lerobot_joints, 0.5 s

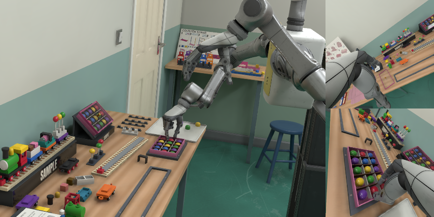R joints 38 65 -85 116 13 -32 57, 506 -218 43, 0 1 -100, 78 63 0, 13, tips 15 31 134, 16 71 136, 7 49 70, -11 45 62. L joints -28 77 70 133 96 -96 26, 349 541 506, 0 0 -100, -100 0 0, 104, tips 9 10 133, 25 -112 135, 6 -113 135, -11 -113 131. Torso joints 835. Base. Camera 324 1904 802, 11 -95 -28, -99 -13 8
{"right_j1.pos": 38.1, "right_j2.pos": 65.0, "right_j3.pos": -84.5, "right_j4.pos": 116.4, "right_j5.pos": 13.4, "right_j6.pos": -32.3, "right_j7.pos": 57.4, "right_grip.pos": 13, "right_thumb_x.pos": 15.3, "right_thumb_y.pos": 30.5, "right_thumb_z.pos": 134.3, "right_index_x.pos": 16.1, "right_index_y.pos": 71.4, "right_index_z.pos": 136.1, "right_middle_x.pos": 7.4, "right_middle_y.pos": 48.5, "right_middle_z.pos": 70.0, "right_ring_x.pos": -10.7, "right_ring_y.pos": 45.4, "right_ring_z.pos": 61.9, "left_j1.pos": -27.5, "left_j2.pos": 76.6, "left_j3.pos": 70.4, "left_j4.pos": 132.9, "left_j5.pos": 95.5, "left_j6.pos": -95.8, "left_j7.pos": 26.1, "left_grip.pos": 100, "left_thumb_x.pos": 8.8, "left_thumb_y.pos": 9.9, "left_thumb_z.pos": 133.1, "left_index_x.pos": 24.9, "left_index_y.pos": -112.5, "left_index_z.pos": 134.8, "left_middle_x.pos": 6.5, "left_middle_y.pos": -112.6, "left_middle_z.pos": 135.3, "left_ring_x.pos": -11.4, "left_ring_y.pos": -113.3, "left_ring_z.pos": 131.3, "t1.pos": 834.8, "forward.pos": 0.0, "left.pos": 0.0, "turn_left.pos": 0.0}

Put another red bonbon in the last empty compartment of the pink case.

{"right_j1.pos": 39.2, "right_j2.pos": 65.5, "right_j3.pos": -84.6, "right_j4.pos": 118.2, "right_j5.pos": 14.3, "right_j6.pos": -33.8, "right_j7.pos": 57.5, "right_grip.pos": 15, "right_thumb_x.pos": 15.0, "right_thumb_y.pos": 28.9, "right_thumb_z.pos": 134.2, "right_index_x.pos": 16.2, "right_index_y.pos": 68.5, "right_index_z.pos": 135.6, "right_middle_x.pos": 6.9, "right_middle_y.pos": 48.0, "right_middle_z.pos": 75.0, "right_ring_x.pos": -10.6, "right_ring_y.pos": 44.4, "right_ring_z.pos": 66.4, "left_j1.pos": -27.5, "left_j2.pos": 76.6, "left_j3.pos": 70.4, "left_j4.pos": 132.9, "left_j5.pos": 95.5, "left_j6.pos": -95.8, "left_j7.pos": 26.1, "left_grip.pos": 100, "left_thumb_x.pos": 8.8, "left_thumb_y.pos": 9.9, "left_thumb_z.pos": 133.1, "left_index_x.pos": 24.9, "left_index_y.pos": -112.5, "left_index_z.pos": 134.8, "left_middle_x.pos": 6.5, "left_middle_y.pos": -112.6, "left_middle_z.pos": 135.3, "left_ring_x.pos": -11.4, "left_ring_y.pos": -113.3, "left_ring_z.pos": 131.3, "t1.pos": 834.7, "forward.pos": 0.0, "left.pos": 0.1, "turn_left.pos": 0.0}
